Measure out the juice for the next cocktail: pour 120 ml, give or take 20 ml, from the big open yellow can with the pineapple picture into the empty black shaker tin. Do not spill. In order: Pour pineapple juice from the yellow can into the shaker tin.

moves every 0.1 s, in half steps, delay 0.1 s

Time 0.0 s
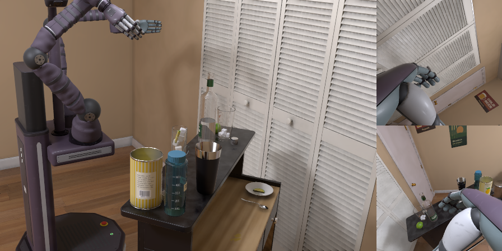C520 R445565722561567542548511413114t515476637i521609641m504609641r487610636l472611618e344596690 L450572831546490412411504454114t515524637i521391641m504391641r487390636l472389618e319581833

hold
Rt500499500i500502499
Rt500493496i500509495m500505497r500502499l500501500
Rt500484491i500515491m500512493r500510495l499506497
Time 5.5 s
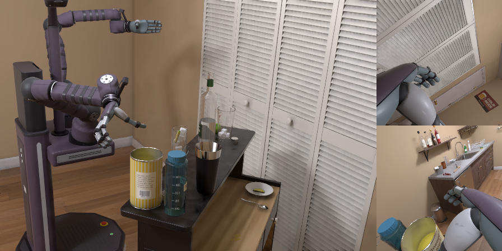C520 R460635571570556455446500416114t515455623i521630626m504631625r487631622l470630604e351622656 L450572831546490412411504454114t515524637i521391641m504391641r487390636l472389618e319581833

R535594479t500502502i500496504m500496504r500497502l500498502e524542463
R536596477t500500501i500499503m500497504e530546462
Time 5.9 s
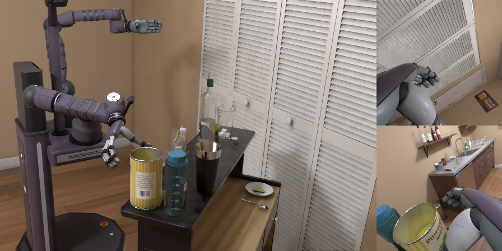C520 R466652567570556455446500416114t515459627i521627629m504627628r487627625l470627606e356630649 L450572831546490412411504454114t515524637i521391641m504391641r487390636l472389618e319581833

R539570477t500503502i500496502m500498501r500497503l501497502
R536556481t500512507i500490503m500495501r500498502
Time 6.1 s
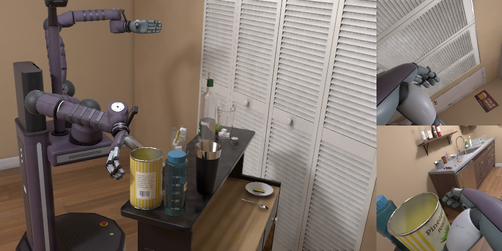C520 R470659564570556455446500416114t515460627i521625631m504625631r487625626l470625608e360634646 L450572831546490412411504454114t515524637i521391641m504391641r487390636l472389618e319581833

R529544484t500503503i500496503m500496503r500497503l501497502
R521530488i500502500m500500501
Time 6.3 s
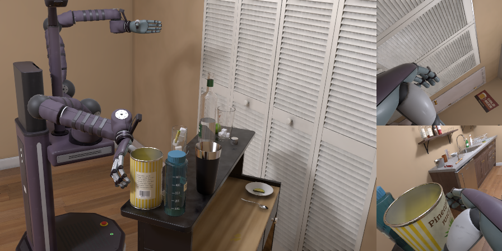C520 R473664563570556455446500416114t515466631i521619633m504623631r488624628l470624609e362636644 L450572831546490412411504454114t515524637i521391641m504391641r487390636l472389618e319581833

R512516494t500502500i500500501m500499500l500499501
R504506498t500499499i500500501m500499501
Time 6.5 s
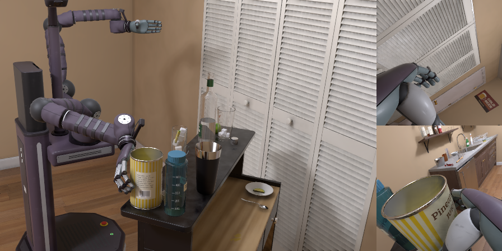C520 R475667561570556455446500416114t515464631i521622633m504623632r488622629l471622611e364638643 L450572831546490412411504454114t515524637i521391641m504391641r487390636l472389618e319581833

R502500501t500505502i500496502m500498501
Rt500497499i500501500m500500502
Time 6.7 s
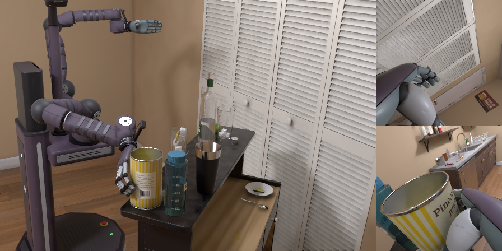C520 R475668561570556455446500416114t515466631i521620634m504621633r488622629l471622610e364638643 L450572831546490412411504454114t515524637i521391641m504391641r487390636l472389618e319581833

hold
hold
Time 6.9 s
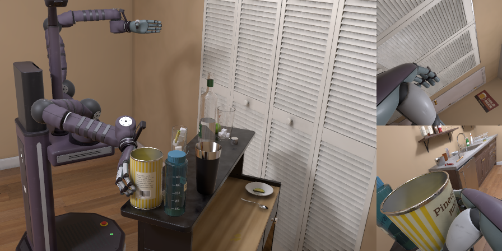C520 R475668561570556455446500416114t515466632i521620634m504621634r488622629l471622610e364638643 L450572831546490412411504454114t515524637i521391641m504391641r487390636l472389618e319581833

Rt500503502i500494504m500494504r500493504l501495504
Rt500512507i500487507m500487507r500487507l501489507
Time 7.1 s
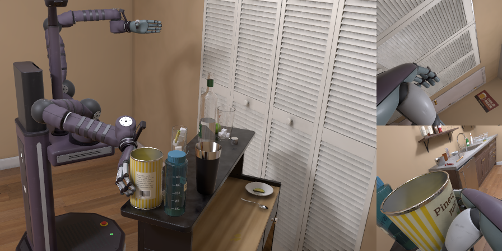C520 R475668561570556455446500416114t515464631i521621634m504621634r488622630l471622611e364638643 L450572831546490412411504454114t515524637i521391641m504391641r487390636l472389618e319581833

Ri500487505m500487505r500487505l501489507
Ri500488503m500487503r500488502l501489506
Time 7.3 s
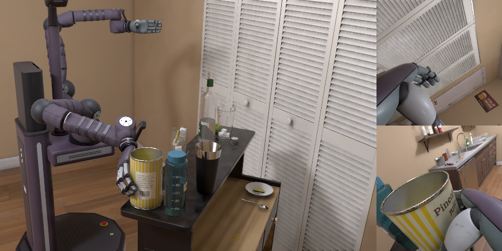C520 R475668561570556455446500416114t515472636i521611639m504612639r488612635l472614616e364638643 L450572831546490412411504454114t515524637i521391641m504391641r487390636l472389618e319581833

Rt500512503i500488501m500489501r500488501l501492504
Ri500499500m500500501r500499501l501493502
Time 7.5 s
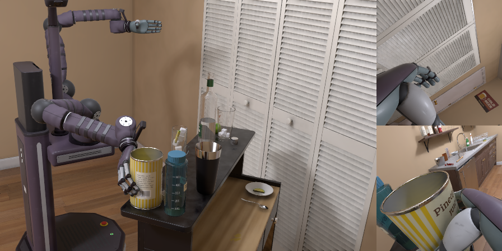C520 R475668561570556455446500416114t515476638i521605640m504606641r488605635l472608620e364638643 L450572831546490412411504454114t515524637i521391641m504391641r487390636l472389618e319581833

Rt500506501m500503500l500494500
Rt500501501i500493501m500496500r500498500l500497500
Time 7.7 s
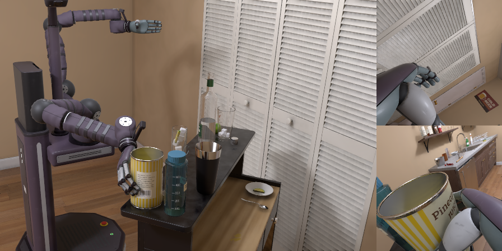C520 R475668561570556455446500416105t515484639i521604640m504605641r488604636l473603621e364638643 L450572831546490412411504454114t515524637i521391641m504391641r487390636l472389618e319581833

Rt500519505i500479500m500485499r500498500l500496500
Rt501532506i499474500m500483499r500496500l500495500
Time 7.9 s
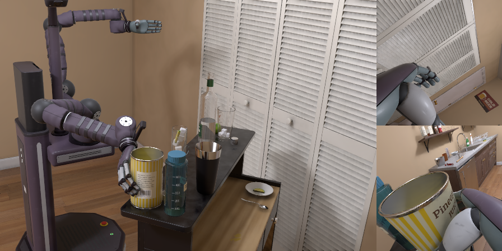C520 R475668561570556455446500416105t515483640i521602641m504604641r488604636l473601621e364638643 L450572831546490412411504454114t515524637i521391641m504391641r487390636l472389618e319581833

Rt501535505i499477500m500486499r500496500
Rt502533505
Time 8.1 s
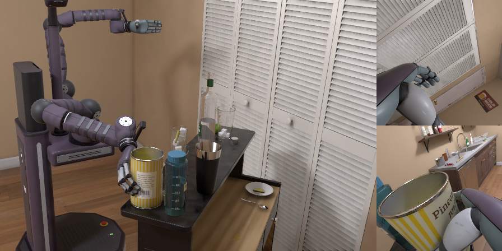C520 R475668561570556455446500416104t514484640i521602640m504603641r487604636l473596621e364638643 L450572831546490412411504454114t515524637i521391641m504391641r487390636l472389618e319581833

Ri499476500m500485499
Ri499475500r500495500
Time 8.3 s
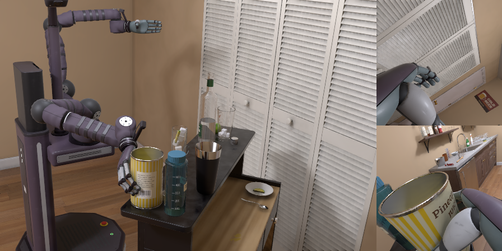C520 R475668561570556455446500416102t515486641i521602640m504604641r487603636l473596621e364638643 L450572831546490412411504454114t515524637i521391641m504391641r487390636l472389618e319581833

hold
hold
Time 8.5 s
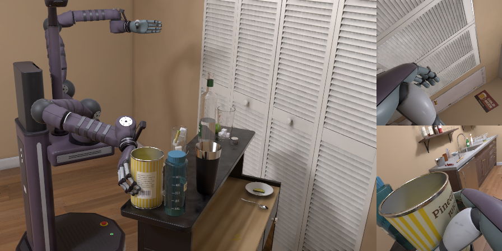C520 R475668561570556455446500416101t515486641i521602640m504604641r487603636l473596621e364638643 L450572831546490412411504454114t515524637i521391641m504391641r487390636l472389618e319581833

R499492502
R499482502
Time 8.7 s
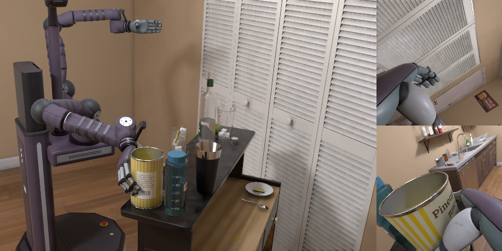C520 R475668561570556455446500416101t515486641i521602640m504604641r487603636l473596621e364638643 L450572831546490412411504454114t515524637i521391641m504391641r487390636l472389618e319581833

R496466505r501494501
R496448509502500501500
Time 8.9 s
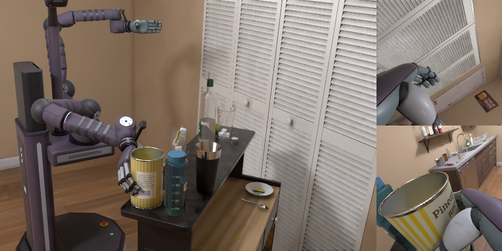C520 R475667561570556455446500416101t514487641i520602640m503603641r487603636l473596621e364637644 L450572831546490412411504454114t515524637i521391641m504391641r487390636l472389618e319581833

R495426521499502504500
R492410531497502510500
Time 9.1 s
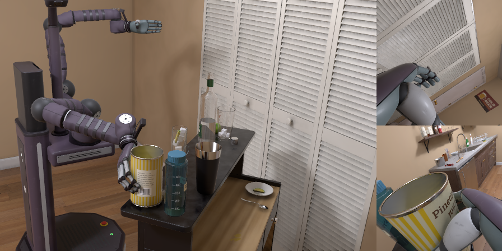C520 R475663562569556455446500416101t514486641i520602640m503603641r487603636l473596621e364634645 L450572831546490412411504454114t515524637i521391641m504391641r487390636l472389618e319581833

R493404540496502519500
R496408546495502531500
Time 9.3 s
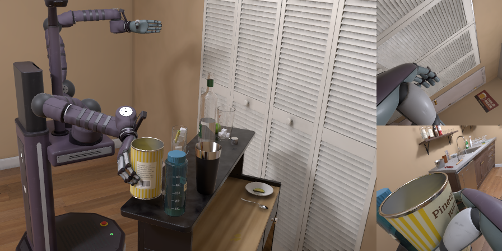C520 R474655564567558454445498417101t514486641i520602640m503603641r487603636l473596621e365628647 L450572831546490412411504454114t515524637i521391641m504391641r487390636l472389618e319581833

R503422547493502537500
R509434546493502540500
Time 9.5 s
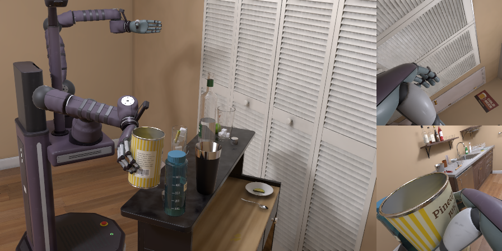C520 R474648568561564453445491417101t514486641i520602640m503603641r487603636l473596621e367620650 L450572831546490412411504454114t515524637i521391641m504391641r487390636l472389618e319581833

R513444539493502540500
R516450536492502539500
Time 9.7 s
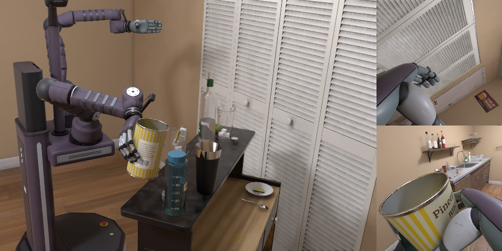C520 R474643572552570451446483418101t514486641i520602640m503603641r487603636l473596621e372614653 L450572831546490412411504454114t515524637i521391641m504391641r487390636l472389618e319581833

R520458534492502539500
R524464532492504539500t501529504m501485499r501495500
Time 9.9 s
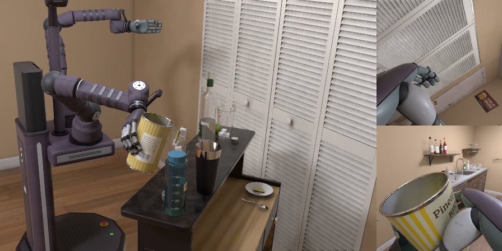C520 R476640574544574449448474418101t515486641i520602640m503603641r487602636l473596621e377609656 L450572831546490412411504454114t515524637i521391641m504391641r487390636l472389618e319581833

R530468530493502540500
R534472528495502538500e575468523
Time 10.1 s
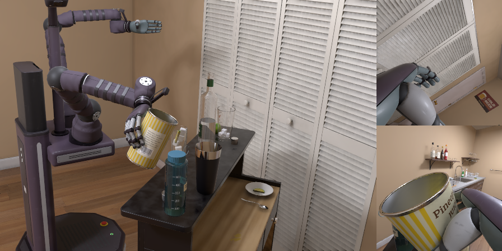C520 R478637577534578447451467420101t515487641i520602640m503603641r487602636l473596621e383605658 L450572831546490412411504454114t515524637i521391641m504391641r487390636l472389618e319581833

R538476523493502537500
R540478519494502535500
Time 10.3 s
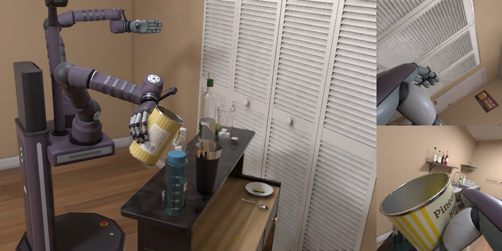C520 R480636579524580446455460420101t515487641i520602640m503603641r487602636l473596621e390602660 L450572831546490412411504454114t515524637i521391641m504391641r487390636l472389618e319581833

R544480515492502534500
R546482511495502531500t499528504
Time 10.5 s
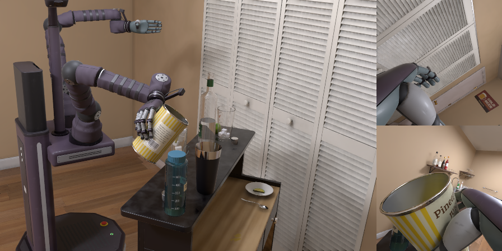C520 R484635580515581444459454421101t516487641i520602640m503603641r487602636l473596621e397601662 L450572831546490412411504454114t515524637i521391641m504391641r487390636l472389618e319581833

R545486506496502526500
R544488500496500522500
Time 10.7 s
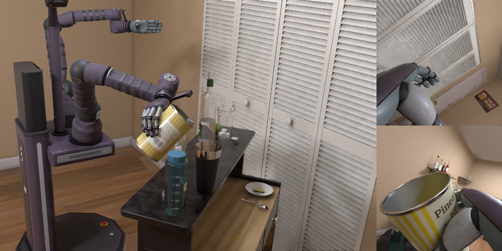C520 R488634581507582443463449422101t516487641i520602640m503603641r487602636l473596621e404601663 L450572831546490412411504454114t515524637i521391641m504391641r487390636l472389618e319581833

R538492498495500516500
R532494496496500512500
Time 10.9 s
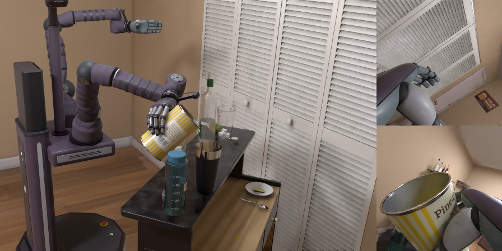C520 R492633580501582442467446423101t516487641i520602640m503603641r487602636l473596621e409604662 L451572831546490412411504454114t515524637i521391641m504391641r487390636l472389618e319581833

R524494498497500508500t497528504r500495501
R516494499t500531505m501485499r500495500l500499500
